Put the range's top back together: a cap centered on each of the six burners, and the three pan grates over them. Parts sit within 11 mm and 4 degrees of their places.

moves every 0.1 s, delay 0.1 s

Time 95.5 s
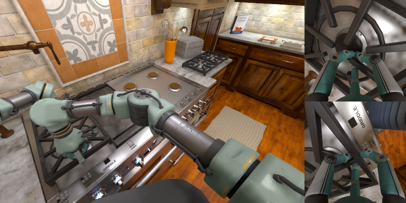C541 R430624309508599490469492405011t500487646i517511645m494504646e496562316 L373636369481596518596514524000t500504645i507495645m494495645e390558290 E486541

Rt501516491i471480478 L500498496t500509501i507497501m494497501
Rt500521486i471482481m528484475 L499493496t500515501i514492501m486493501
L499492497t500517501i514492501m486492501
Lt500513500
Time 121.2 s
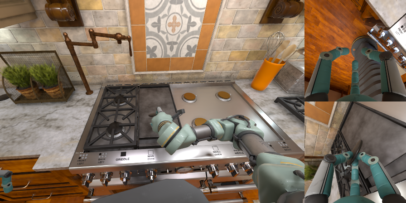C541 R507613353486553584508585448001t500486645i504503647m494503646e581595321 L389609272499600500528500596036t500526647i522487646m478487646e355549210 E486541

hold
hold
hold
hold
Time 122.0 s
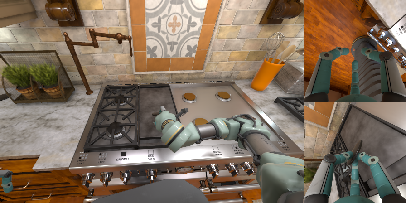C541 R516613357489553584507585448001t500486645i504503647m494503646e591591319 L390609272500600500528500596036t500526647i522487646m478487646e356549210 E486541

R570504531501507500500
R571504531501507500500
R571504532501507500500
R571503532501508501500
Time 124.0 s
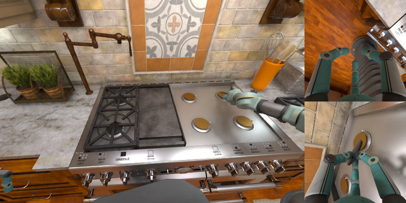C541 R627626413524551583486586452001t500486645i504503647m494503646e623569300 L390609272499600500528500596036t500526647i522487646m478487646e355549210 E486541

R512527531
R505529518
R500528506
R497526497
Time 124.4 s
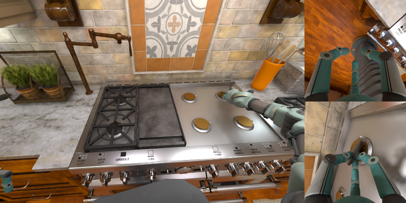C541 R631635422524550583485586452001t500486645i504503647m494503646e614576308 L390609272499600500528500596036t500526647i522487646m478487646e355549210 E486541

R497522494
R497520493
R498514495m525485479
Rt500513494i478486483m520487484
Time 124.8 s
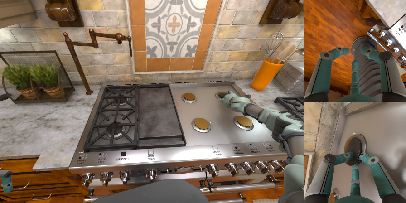C541 R631641421524550583486587453001t500488644i504504647m494505647e612581309 L390609272500600501528499596036t500526647i522487646m478487646e355549211 E486541

Rt500508497i483488488m516489489
Rt500504499i488491492m511492493
Rt500502500i492494494m507495495
hold
Rt500502500i494495495m505496496
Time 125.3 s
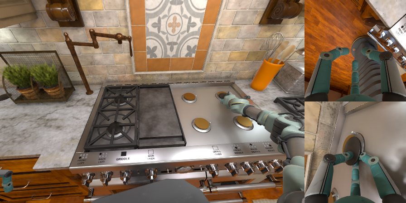C541 R631642421525549584486587453003t500486645i505504647m494505647e612582309 L390609272500600501528500596036t500526647i522487646m478487646e355549211 E486541

R499502499t500498501i502500498m498500498
R499500499t500493502i511505500m489505500
R499498499t500493502i514507500m487507501
R499497498t500494501i515508500m486508501
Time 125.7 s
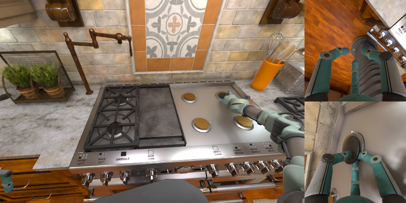C541 R631642420525550583486587452014t500480647i511506645m489506645e612582308 L390609272500600500528500596036t500526647i522487646m478487646e355549211 E486541

R499497497i513508501m487508502
R498498496t500499500i510507501m489507502
R498499496i507506501m491506502
R497500493i499500501m493506502
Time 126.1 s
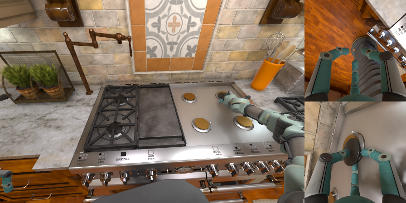C541 R630641420524550583485587452034t500476647i524513646m478511646e613581307 L390609272499600500528500596036t500526647i522487646m478487646e355549210 E486541

R496500488i497499501
R495500482i496499501m500502501
R494500478i496499500m502502501
R494497481m503502501
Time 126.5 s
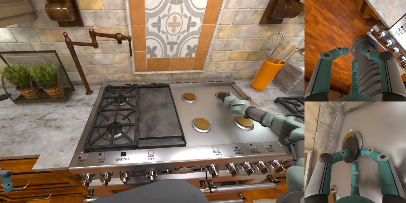C541 R629642415524550583485587452034t500477647i521512647m476512647e617581303 L390609272499600500528500596036t500526647i522487646m478487646e355549210 E486541

R495492487m503502501
R498490498m503502500
R502492509i501500500m503500500
R504496517m502498499
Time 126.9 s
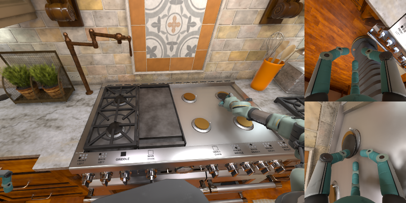C541 R628640414524550583486586452031t500477647i519511647m479514647e619579301 L390609272499600500528500596036t500526647i522487646m478487646e355549210 E486541

R505498520
R506498520
R506498519m500499500
R505497514
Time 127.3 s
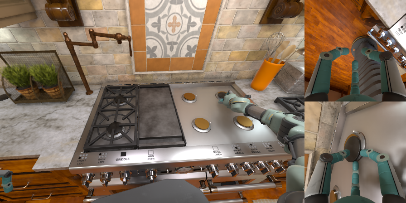C541 R630640420524550583485586452031t500477647i520511647m480513647e613580308 L390609272499600500528500596036t500526647i522487646m478487646e355549210 E486541

R503497508m500498500
R499493495
R495487479
R490476464
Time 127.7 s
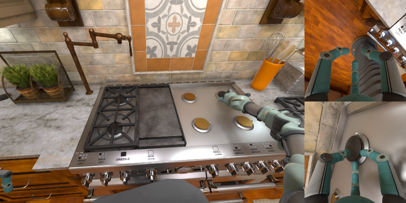C541 R630639421524550583485586452031t500477647i520512647m480511647e613579308 L390609272500600500528500596036t500526647i522487646m478487646e355549210 E486541

R487464453
R481457448501498500500m500501500
R471459445500494500500
R461467443500489500500
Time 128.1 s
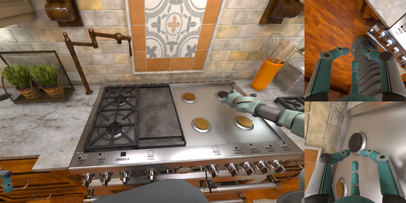C541 R624627405523550584486587452031t500477647i520512647m480511647e628570293 L390609272499600500528500596036t500526647i522487646m478487646e355549210 E486541

R451476444499485500500
R446484446499482500500
R442489448499480500500
R441491448499479500500
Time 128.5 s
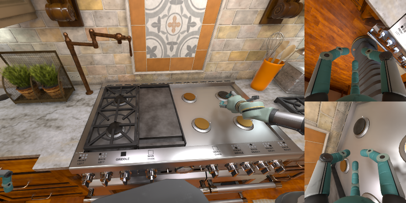C541 R607620388508550586496586450031t500477647i520512647m480512647e635561282 L390609272499600500528500596036t500526647i522487646m478487646e355549211 E486541

R440492448499479500500
R441492448499479501500
R441492448498479501500
R441492449498479500500
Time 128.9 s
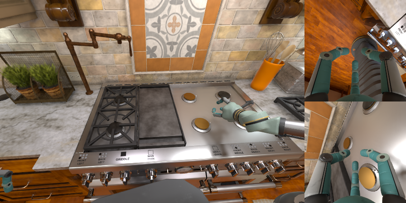C541 R587618371488551585508586449031t500477647i520512647m480512647e638556276 L390609272499600500528500596036t500526647i522487646m478487646e355549211 E486541

R441492449499479500500
R444492452499480500500
R453493459499483500500
R465494469499487500500
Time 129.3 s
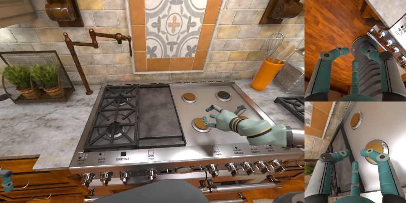C541 R568616356469553579519585451031t500477647i520512647m480512647e639554274 L390609272499600500528500596036t500526647i522487646m478487646e355549211 E486541

R480497482
hold
R498499497
hold
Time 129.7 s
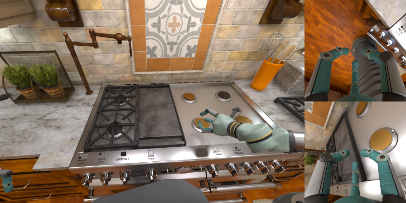C541 R563615351464553577522585452031t500477647i520512647m480512647e639554274 L390609272499600500528500596036t500526647i522487646m478487646e355549211 E486541

hold
B500501500
B501506501
B503515502
B506524502
B508533503
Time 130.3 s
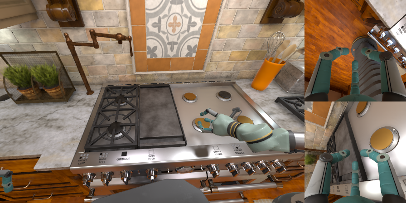C541 R562616351464553577522585452031t500477647i520512647m480512647e635554274 L389608272499600500528500596036t500526647i522487646m478487646e351549211 E486541

B509541504
B511548505
B512554506
B513560507
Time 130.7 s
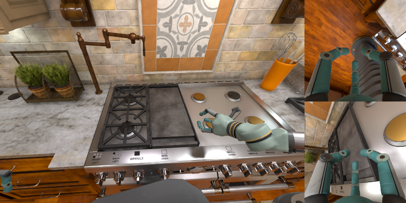C541 R562615351464553577522585452031t500477647i520512647m480512647e635555274 L389609272499600500528500596036t500526647i522487646m478487646e352549210 E486541

B514564507
B515568507
B516570507
B516571507
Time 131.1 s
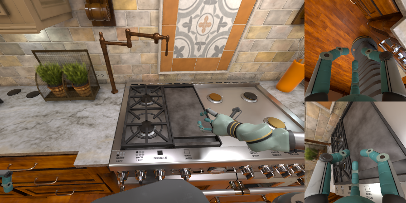C541 R562615351464553577522585452031t500477647i520512647m480512647e634554274 L389609272499600500528500596036t500526647i522487646m478487646e351549210 E486541

B516570507
B515569508
B515567507
B514563507
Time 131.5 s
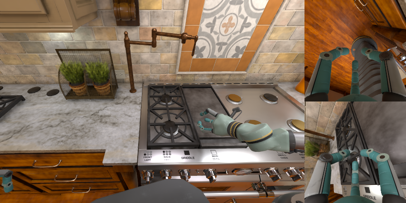C541 R563615351464553577522585452031t500477647i520512647m480512647e636554274 L390609272500600500528500596036t500526647i522487646m478487646e352549210 E486541

B513558506
B511552506
B510546504
B508538504
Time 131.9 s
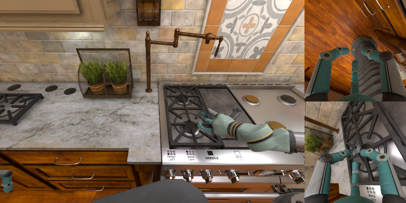C541 R563615351465553577523585452031t500477647i520512647m480512647e638554273 L390609272500600500528500596036t500526647i522487646m478487646e354549210 E486541

B507529503
B505520503
B503512501
hold
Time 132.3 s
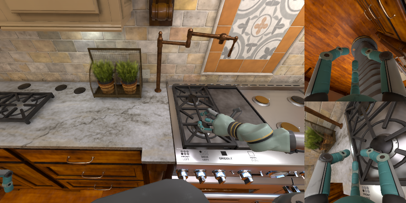C541 R564615351465553577523585452031t500477647i520512647m480512647e640554273 L391609272500600500528500596036t500526647i522487646m478487646e356549211 E486541

hold
hold
hold
hold
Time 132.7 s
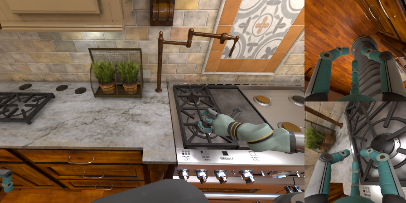C541 R563615351464553577522585452031t500477647i520512647m480512647e638554274 L390609272499600501528500596036t500526647i522487646m478487646e355549211 E486541

hold
B501502500
B506508501
B513517502
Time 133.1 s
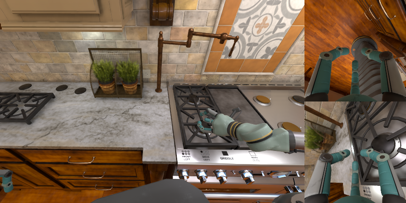C541 R562615351464553577522585452031t500477647i520512647m480512647e638554274 L390609272499600500528500596036t500526647i522487646m478487646e354549211 E486541

B520528504
B526537505
B532546507
B536551507
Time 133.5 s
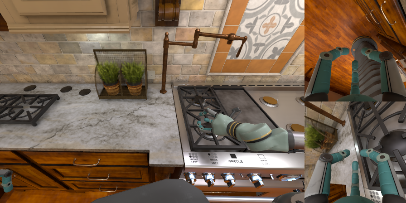C541 R561615352464553577522585452031t500477647i520512647m480512647e633555276 L388609272499600501528500596036t500526647i522487646m478487646e350549212 E486541

B539555508
B540557508
B540557508
B538554507
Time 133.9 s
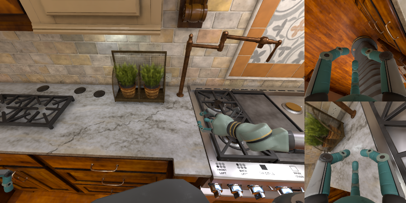C541 R563615351464553577522585452031t500477647i520512647m480512647e635554275 L390609272499600500528500596036t500526647i522487646m478487646e352549212 E486541

B535550507
B531544506
B526537505
B520528504
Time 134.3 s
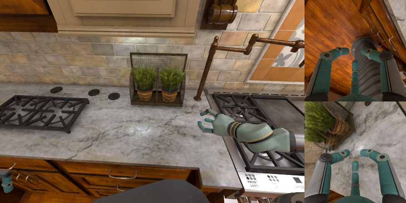C541 R563615351465553577523585452031t500477647i520512647m480512647e638554274 L390609272500600500528500596036t500526647i522487646m478487646e355549210 E486541

B513518503
B506508501
hold
B500500500
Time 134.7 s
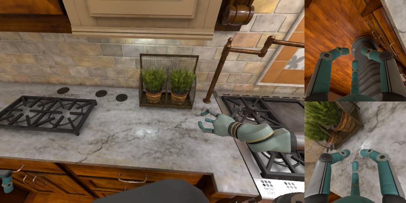C541 R564615351465553577523585452031t500477647i520512647m480512647e641554272 L391609272500600500528500596036t500526647i522487646m478487646e357549210 E486541

B501501500
B502503500
B503504500
B503505501
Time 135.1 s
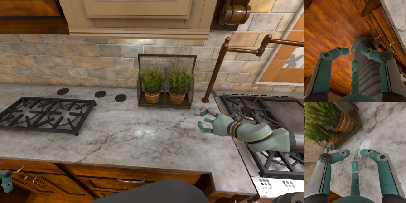C541 R562615352464553577522585452031t500477647i520512647m480512647e637555274 L389608272499600501528500596036t500526647i522487646m478487646e354549211 E486541

B504505501
B504506501
B505506501
B505507501
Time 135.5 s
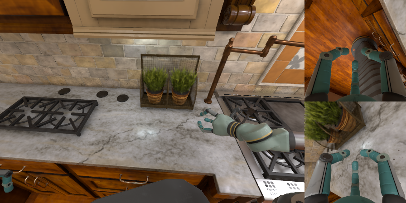C541 R563615351464553577522585452031t500477647i520512647m480512647e638554274 L390609272500600500528500596036t500526647i522487646m478487646e355549211 E486541

B505507501
B505508501
B506508501
B507509501
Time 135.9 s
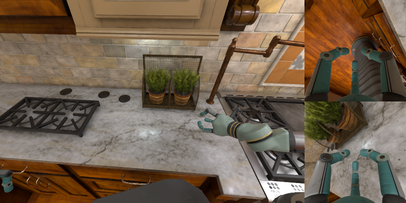C541 R563615351464553577522585452031t500477647i520512647m480512647e638554274 L390609272499600500528500596036t500526647i522487646m478487646e355549211 E486541

B507509501
B506509501
B506509501
B507510502
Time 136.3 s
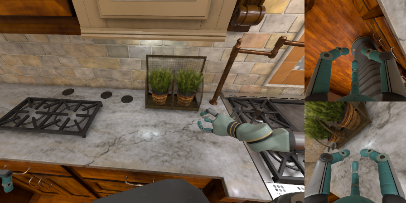C541 R563615351464553577522585452031t500477647i520512647m480512647e638554274 L390609272500600500528500596036t500526647i522487646m478487646e355549211 E486541

B507510502
B507509501
B506509501
B506509501
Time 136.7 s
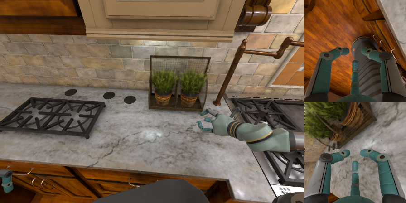C541 R563615351464553577522585452031t500477647i520512647m480512647e638554274 L390609272500600500528500596036t500526647i522487646m478487646e355549211 E486541

B506509501
B506508501
B506508501
B505508501
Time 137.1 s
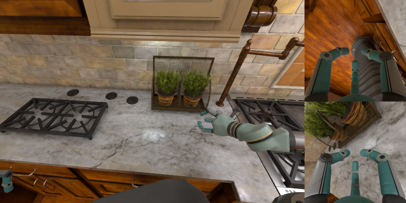C541 R563615351464553577522585452031t500477647i520512647m480512647e638554274 L390609272500600500528500596036t500526647i522487646m478487646e355549211 E486541

B505507501
B505506501
B504505501
B503505501
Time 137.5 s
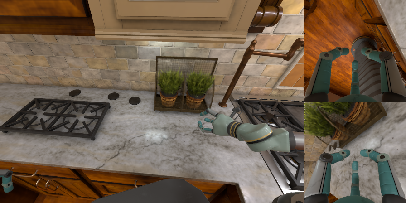C541 R563615351464553577522585452031t500477647i520512647m480512647e639554274 L390609272500600500528500596036t500526647i522487646m478487646e355549211 E486541

B503504501
B503504500
hold
B501502500
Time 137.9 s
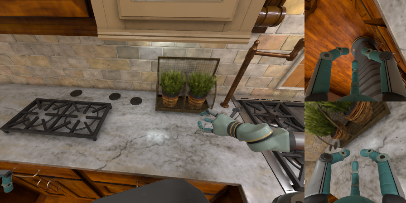C541 R563615351464553577522585452031t500477647i520512647m480512647e639554273 L390609272499600500528500596036t500526647i522487646m478487646e355549211 E486541

hold
hold
hold
hold
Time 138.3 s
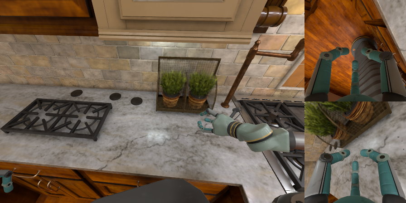C541 R563615351464553577522585452031t500477647i520512647m480512647e639554274 L390609272499600500528500596036t500526647i522487646m478487646e355549211 E486541

hold
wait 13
B501503500
B502515500
B505530501
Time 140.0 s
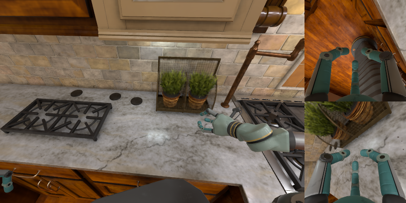C541 R562615351464553577522585452031t500477647i520512647m480512647e637554273 L389609272499600500528500596036t500526647i522487646m478487646e353549211 E486541

B507542501
B508545502
B506539501
B504525501
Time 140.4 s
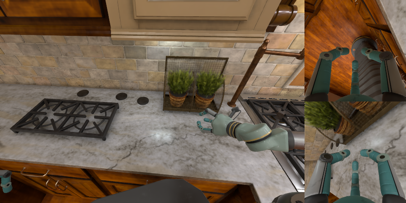C541 R562615351464553577523585452031t500477647i520512647m480512647e637555274 L389609272500600500527500596036t500526647i522487646m478487646e354549210 E486541

hold
hold
hold
hold
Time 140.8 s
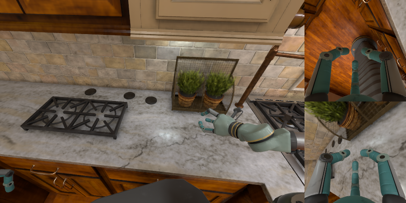C541 R564615351465553577522585452031t500477647i520512647m480512647e640554273 L391609272499600500528500596036t500526647i522487646m478487646e356549212 E486541

hold
hold
hold
hold
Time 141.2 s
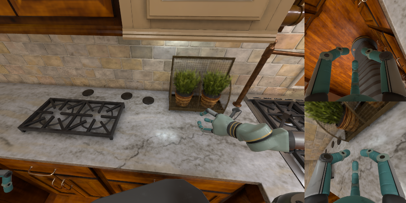C541 R562615351464553577522585452031t500477647i520512647m480512647e639555274 L389609272500600500528500596036t500526647i522487646m478487646e355549210 E486541

hold
hold
hold
hold
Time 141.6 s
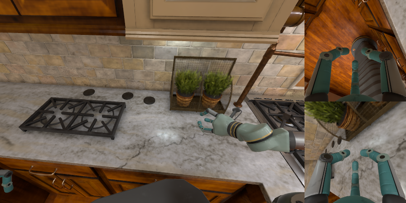C541 R563615351464553577522585452031t500477647i520512647m480512647e639554274 L390609272499600500528500596036t500526647i522487646m478487646e355549211 E486541

hold
R486492511500506500500t500492500i507504500m493504500
R473487524499512500500t500487500i511506500m489506500
R457483536498518500500i510506500
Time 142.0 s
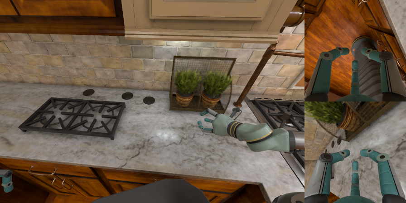C541 R561614353467553578521585451038t500473647i523513647m477513647e637558278 L390609272499600501528500596036t500526647i522487646m478487646e355549211 E486541

R449483541497520499500
R443487544497520499500
R441492546498518499500
R441501547499515499500
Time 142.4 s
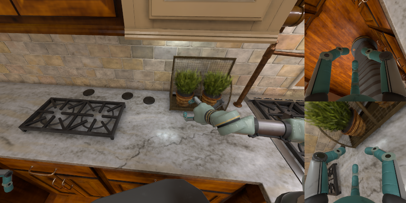C541 R545610367484556581509583445056t500464647i531518647m469518647e619577303 L390609272499600500528500596036t500526647i522487646m478487646e355549211 E486541

R442509547500511499500e423530556
R443516547500508499500e426524545
R444520547500506499500
R445522548500505500500
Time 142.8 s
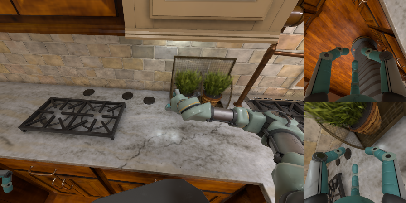C541 R526613383495557582503582443056t500464647i531518647m469518647e595586319 L390609272500600500528500596036t500526647i522487646m478487646e356549210 E486541

R445523548500505500500
R445523548500505500500
R446522546500504500500
R453519541500503500500
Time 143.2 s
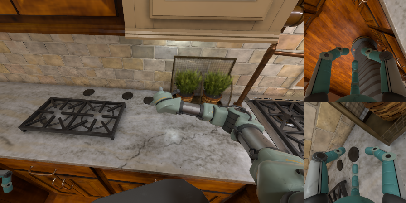C541 R508621400500557582500582443056t500464647i531518647m469518647e571590327 L390609272499600500528500596036t500526647i522487646m478487646e356549210 E486541

R463516533500503500500
R478510521
hold
hold
